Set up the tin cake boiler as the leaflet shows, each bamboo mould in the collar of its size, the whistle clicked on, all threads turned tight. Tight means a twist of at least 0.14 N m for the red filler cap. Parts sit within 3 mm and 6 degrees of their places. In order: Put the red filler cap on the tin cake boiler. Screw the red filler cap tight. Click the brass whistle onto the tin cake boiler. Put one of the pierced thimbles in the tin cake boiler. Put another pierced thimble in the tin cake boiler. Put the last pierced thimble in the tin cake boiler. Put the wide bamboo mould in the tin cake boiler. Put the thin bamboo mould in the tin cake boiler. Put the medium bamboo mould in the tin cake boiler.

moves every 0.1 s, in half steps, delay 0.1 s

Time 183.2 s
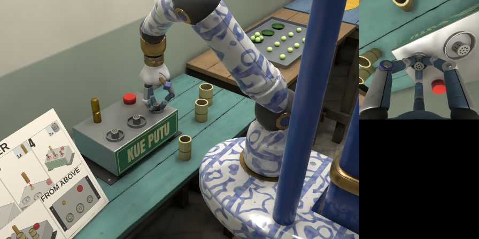C535 R481675519500600500400500506022t500481645i516509646m483509645e508571455

Ri504502501
R502496501t500491502i508505501m493504501
R502478501t500483502i514508501m487508501
R506460506t500475501i520512500m485509501
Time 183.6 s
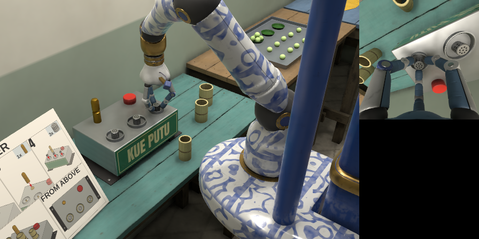C535 R481674519500600500400500506032t500476646i521512646m478512646e508571455

R519450527t500483500i516509500m486509501
R537452550t500492500i509505500m492505500
R551470569i502501500e507496536
R560490580e495506549
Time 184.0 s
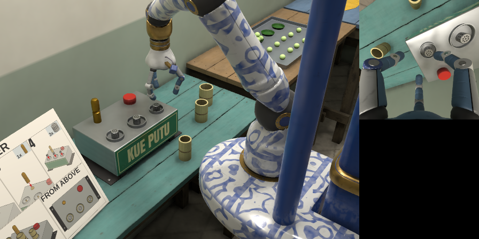C535 R486664526500600500400500506069t500457647i537521646m464521647e513567457

R563504585500502500500e490514558
R565512586500508500500e489518561
R565514584503514499500e487522565
R565516584503516499500e489526568
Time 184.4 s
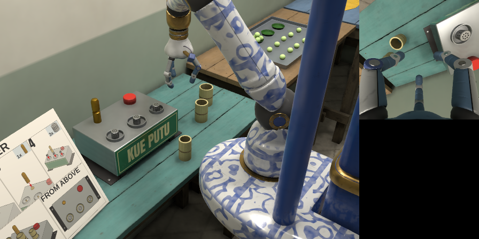C535 R501666544500600499401500510069t500457647i537521646m464521646e511570469

R563518584502518501500e492530571
R563522584502520501500e495534574
R562530581500520500500e498538577
R556538575500518500500e503542575
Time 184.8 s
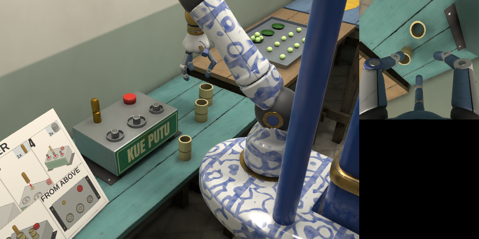C535 R515670563500600500403500524069t500457647i537521646m463521646e509577485

R543544556502516501500e502538559
R531546535502512501500
R513540517502508501500
R504528506
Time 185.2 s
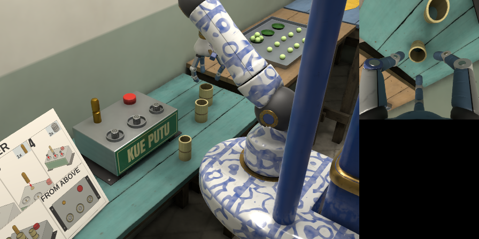C535 R523679574500600499406500534069t500457647i537521646m463521646e510585500

R500514500
hold
hold
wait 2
R501514496t500503500i498499500m502499500
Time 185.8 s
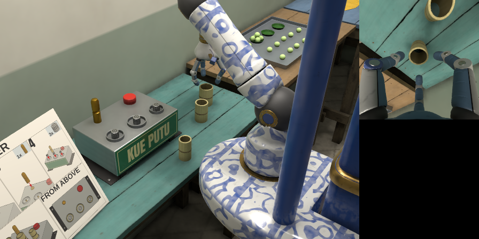C535 R523682574500600500406500535069t500457647i537521646m463521646e510587501

R504532493t500504499i496498499m504498499
R504544495t500502500i498499500m502499500
R503548497t500503500i497498500m503498500
R501540498t500500501i500500501m499500501e491520510
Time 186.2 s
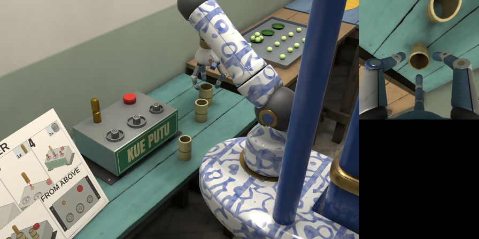C535 R524688573500600500406500535063t500460646i534520646m466520646e509589503

R501528498
R498514499t500499500
hold
R500500500
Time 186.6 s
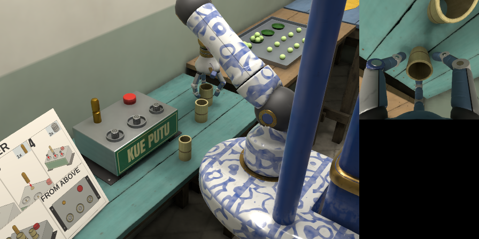C535 R524695573500600500406500535064t500460647i534520647m465520647e508592504

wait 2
Rt500506500i495497500m505497500
Rt500512500i490494500m510495500
Rt500512500i490494500m511494500
Rt500504499i494497499m506497499
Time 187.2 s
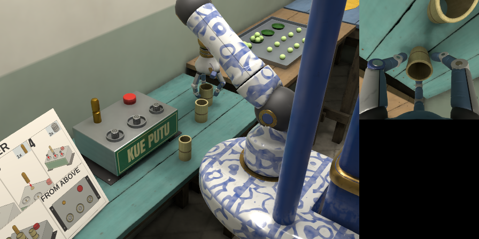C535 R524695573500600500406500535055t500465647i531518647m469518647e508592504

Rt500507497i489494496m510494496
Rt500512495i483490493m516490493
Rt500513495i483491493m517491493
hold
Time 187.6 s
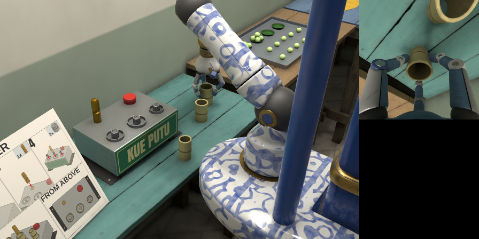C535 R524695573500600500406500535047t500469646i527515647m472515647e508592504

hold
R500478500
R499454497500502500500m516490493
R494432494500506500500
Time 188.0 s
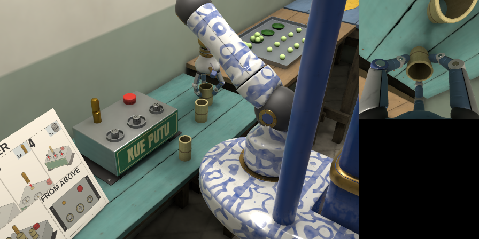C535 R524693573500600500406500535046t500470646i527515646m473516646e508591504

R489418488500508500500e502466461
R479412474500510500500e498462449
R469414460501510498500
R458424447499510497500
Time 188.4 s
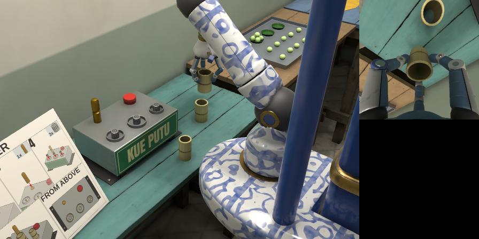C535 R521676570500600501408499540046t500469646i527515646m473515646e509583495

R449438435498510499500
R442454427498510499500e495470423
R437466423500512500500e494478420
R435474420500512500500e497480423
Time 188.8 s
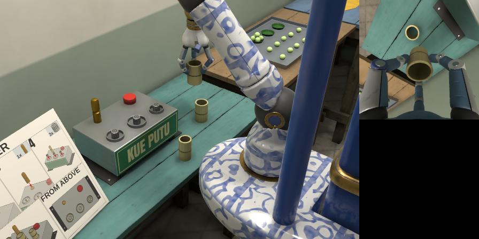C535 R511663556500600501412500547046t500469646i527515646m473515646e509575479

R438476419498510499500e501482427
R438478419498510499500e504486430
R435478420498510499500e505492432
R435478420498510499500e506494435
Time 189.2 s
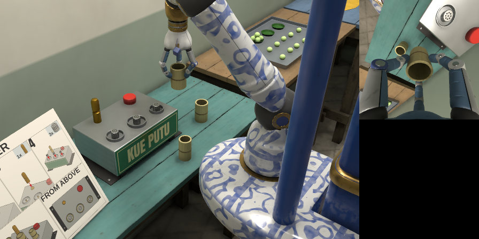C535 R497657539500600501416500555046t500469646i527515646m473515646e509570462

R435478420499510502500e506496437
R436480418499510502500e505500439
R436482418498510499500e503504444
R435486420498510499500e502508448
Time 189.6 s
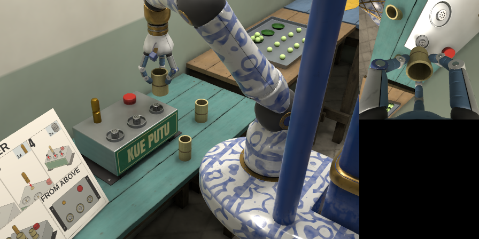C535 R482653521500600501421499561046t500469646i527515646m473515646e510570447

R439494423497510501500e499512451
R450510433497510501500
R462522450500508500500
R477526474500504500500
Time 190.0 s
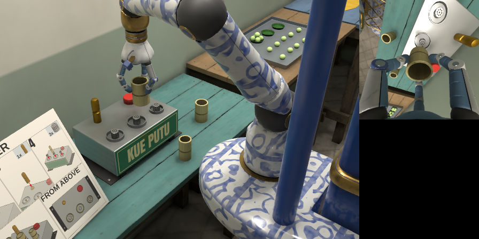C535 R469652505500600500426500567046t500469646i527515646m473515646e510572437

R490524491
R500516500
Rt500511496i484490493m516491493
hold
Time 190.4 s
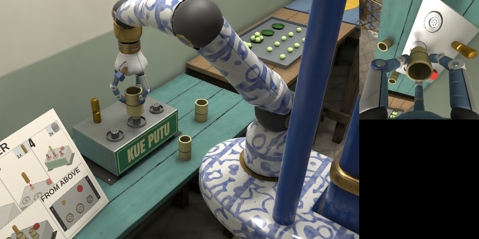C535 R466657501500600501427500569046t500469646i527515646m473515646e508574435

R500500500
hold
hold
hold
R502510501497500501500
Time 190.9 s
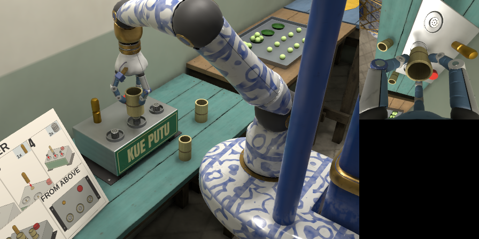C535 R466657501500600500427500568046t500469646i527514646m473515646e508574435

R504522501
R501526503497500501500
R500526500
R502522501e490508499
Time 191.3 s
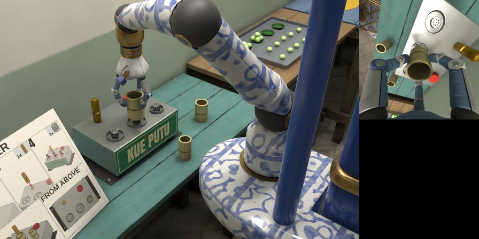C535 R466661501499600499427500568046t500469646i527514646m473515646e507575436

R500518500e490508497
R500516500e494506500
R500514500e496504501
R500508500e496504499
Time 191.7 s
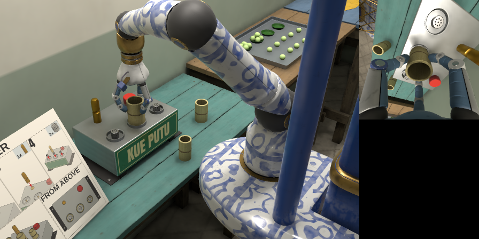C535 R466665502499600499427500568046t500469646i527514646m473515646e505576436

R500506500
hold
Ri484493493m515491494
hold
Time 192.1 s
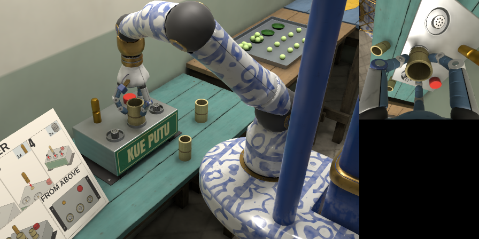C535 R466667502499600499427500568046t500469646i527514646m473515646e504577436

hold
Rt500506499i492496498m508495498
Rt500499500i500499500m501500500
Ri501500500m500501500
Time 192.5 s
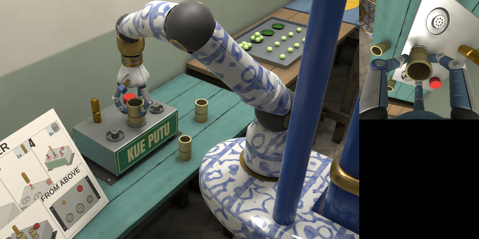C535 R466667502499600499427500568047t500468646i527515646m472515646e504577436

Rt500499500i501500500m499501500
Rt500498500i501501500m498501500
Rt500497500i502501500m498501500
Ri502502500m498501500
Rt500499500i502502500
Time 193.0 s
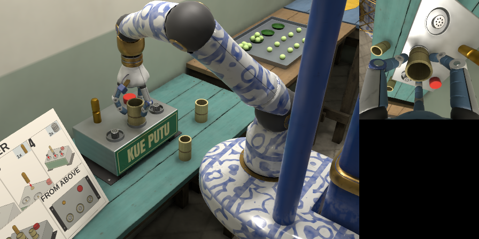C535 R466667502499600499427500568052t500465646i529515646m470516646e504577436

Ri502502500m499501500
Rt500499500m499501500
R500488500t500495500i504503500m496503500
R500466500m496503500
R503444499499502502500t500501500i499500500m501500500
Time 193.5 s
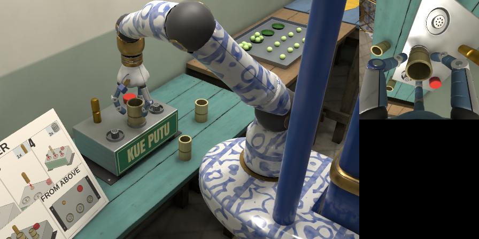C535 R466666502499600499427500568058t500463646i532518646m468518646e505577436

R507424498500504500500m502499500e530478493
R527428496501506498500e538476487
R558450489503506499500e553470479
R582484487503506499500e557472472
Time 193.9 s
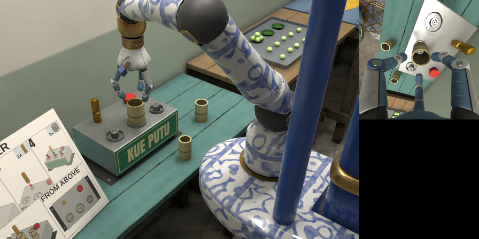C535 R469652501499600499429500571058t500463646i532518646m468518646e512572434

R592520483501508498500e547482471
R589548485501508498500e534492473
R584562487501508498500
R575572489
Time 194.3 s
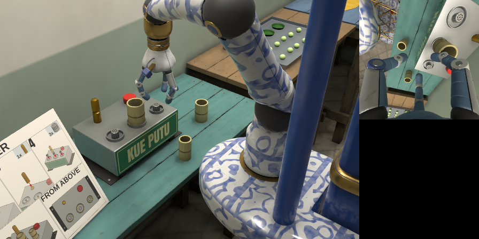C535 R488655498499600500433499574057t500464646i532518646m468518646e523567428

R564582489
R547582492
R529574495
R513558498
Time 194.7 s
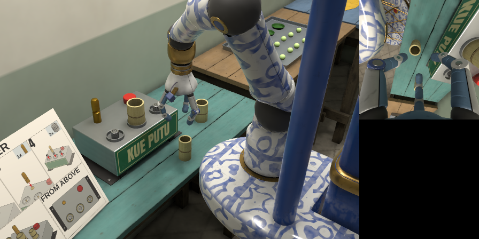C535 R501672495499600499434500575057t500464646i532518646m468518646e524566431

R504538499
R502522501
R500510500
hold
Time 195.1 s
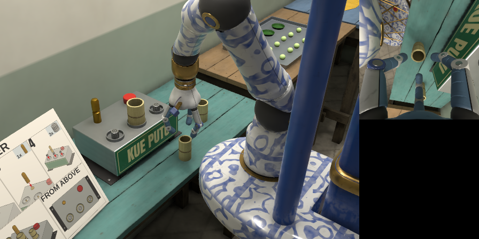C535 R503682495500600500434500575057t500464646i532518646m468518646e520566436

hold
hold
hold
R501516498i499500500m501500500
R502534494500502500500t500504499i494497499m506497499
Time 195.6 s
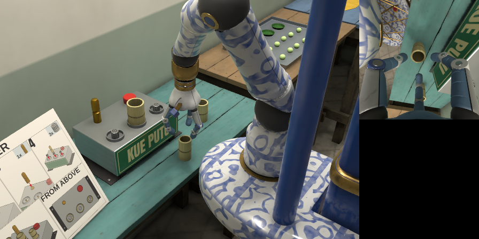C535 R503682494500600500434500575057t500464646i532518646m468518646e520566436

R501546496t500502500i499499500m501499500
R501550498t500503499i496498499m504498499e461518523
R501542498t500508498i491495497m509495497
R503528499t500500501i501501501m499500501
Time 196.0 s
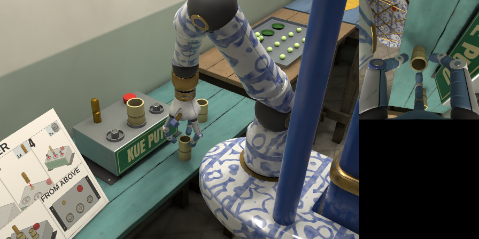C535 R503691494500600500435500576051t500466646i529516646m471517646e514569440

R502514501
Ri505503502m495503502
hold
R500500500
